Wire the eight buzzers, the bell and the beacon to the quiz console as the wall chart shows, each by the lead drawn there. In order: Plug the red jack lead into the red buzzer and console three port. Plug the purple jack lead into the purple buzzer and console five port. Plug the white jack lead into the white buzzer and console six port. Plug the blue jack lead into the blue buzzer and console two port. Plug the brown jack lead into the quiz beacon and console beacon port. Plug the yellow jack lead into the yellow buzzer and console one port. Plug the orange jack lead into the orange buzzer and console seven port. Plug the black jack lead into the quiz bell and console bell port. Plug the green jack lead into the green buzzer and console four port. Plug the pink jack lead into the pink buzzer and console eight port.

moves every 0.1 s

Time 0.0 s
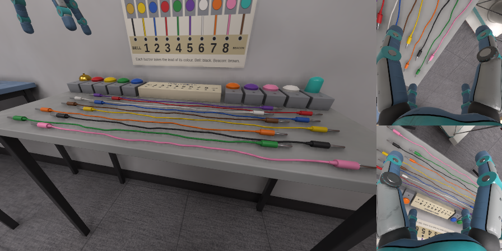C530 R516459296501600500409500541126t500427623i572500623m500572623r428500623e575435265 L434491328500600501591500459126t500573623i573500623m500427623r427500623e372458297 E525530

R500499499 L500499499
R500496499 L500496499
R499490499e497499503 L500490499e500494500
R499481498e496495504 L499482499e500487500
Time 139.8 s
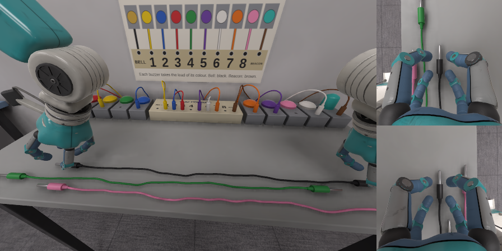C535 R594557293556583496436540434034t500476623i524500623m500524623r476500623e617465283 L429557305445583504446461575035t500524623i524500623m500476623r477500623e415455297 E500535

hold
R500502499500499500500 L501502499
R500507499 L501506500
R500512499500499501500 L501510500500500501500
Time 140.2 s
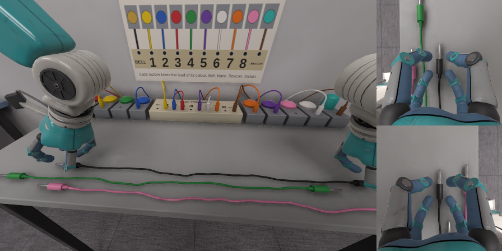C535 R594559293556583496437540433034t500476623i524500623m500524623r476500623e617466284 L429559305445583504446461575035t500524623i524500623m500476623r477500623e415456297 E500535

R500514499 L501513500
R500514498 L501513500
R500512499 L501511500
R499508499 L500508499
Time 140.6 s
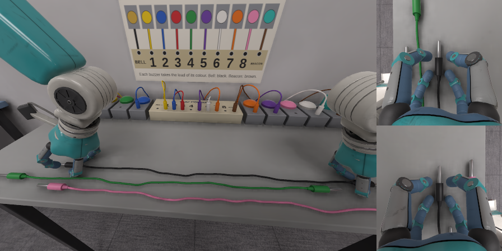C535 R594565293556583497437540433032t500476623i524500623m500522622r478500622e616470285 L429564306444583504447460575033t500524623i524500623m500478622r478500622e417461298 E500535

R500506499 L500506499
R501505499 Lr497500501
Rm500505502r495500502 Lm500496502r495500502
R501504499499500500500m500506503r494500503
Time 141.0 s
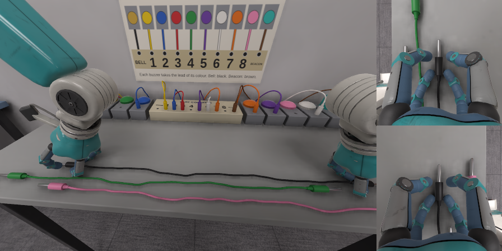C535 R594565293555583497437539433029t500476623i524500623m500519621r481500621e616471285 L430565306444583504446460575031t500524623i524500623m500480621r480500621e417462299 E500535

Rm500507504r493500503 Lm500494503r493500503
Rt500505500i496500500m500502503r498500503 Lt500495499i496500500m500499502r499500502
Ri495500500m500500502r501500502 Lt500494500m500501502r501500502
Rt500505500i495500500m500499502r501500502 Li495500500m500501502r502500502
Rt500505500i494500500m500504502r496500502 Lt500495500i495500500m500497501r499500501
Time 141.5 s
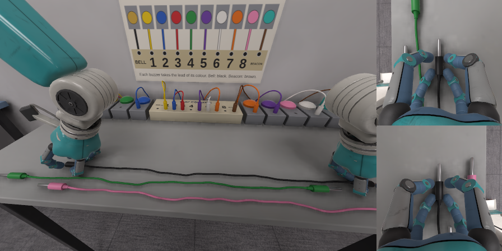C535 R593565293555583497437539433022t500481623i520500623m500517622r483500622e616471285 L430565306444583504446460575023t500519623i520500623m500482622r483500622e417462299 E500535

Rt500505500i495500500 Lt500495500i495500500m500496501r496500501
Rt500505500i494500500r495500501 Lt500495500i495500500
Rt500505500i494500500 Lt500495500i495500500
Rt500505500i494500500 Lt500495500i495500500m500496502
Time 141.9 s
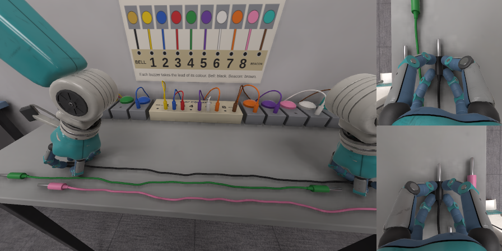C535 R593565293555583496437539433016t500487623i514500624m500517621r483500621e616471285 L430565306444583504446460575017t500513623i515500623m500482621r483500621e417462299 E500535

Rt500505500i494500500r496500502 Lt500495500i495500500
Rt500501500i494500500 Lt500495500i495500500
Rt500510494i484500491m500489496r511500496 Lt500499500i498500500r497500502
Rt500516489i476500483m500481490r519500490 Lt500494496i491500495m500505498r506500498
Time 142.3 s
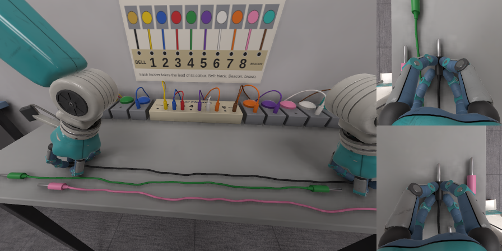C535 R593565293555583496437539433014t500489624i511500625m500517622r483500621e616471285 L430565306444583504446460575015t500510624i512500624m500482621r483500622e417462299 E500535

Rt500511493i482500488m500487494r513500494 L499502499
R501498500t500508496i486500491m500492497r508500497 L499498499t500494496
R500493500i485500491m500491496r509500496 L501492499i491500495
R499485500m500489494r512500494 L502484499
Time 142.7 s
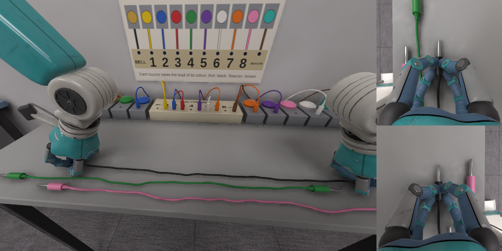C535 R594564293556583496437539433008t500494621i507500621m500516622r484500622e616470285 L430564305444583504446461575011t500507621i508500621m500483621r484500621e417461298 E500535

R497478500t500507496i488500492e501484499 L503477499t500496498i494500497m500507498r506500498
R496475499i487500492m500487493r514500493e499482500 L504476499t500495497i493500496m500508497r507500497
R496478499t500508495i486500491r515500492e501487499 L504479499500499500500t500494497i492500495m500509496r508500496
R497487500t500509494i485500490m500486492r516500491e501493498 L503487499i491500494m500510495r509499495
